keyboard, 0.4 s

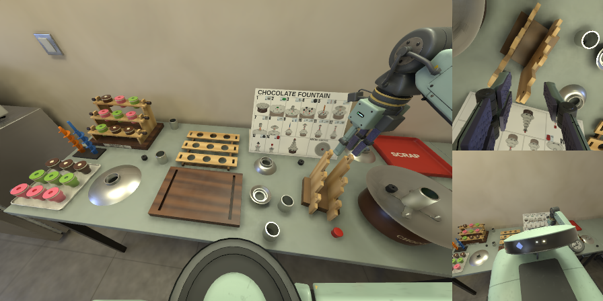R 357 311 317, 1 100 2, -99 1 -17, 40. Base. Camera 550, 0 71 70, 100 0 0

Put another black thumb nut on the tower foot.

> a92 r2 w26 e3
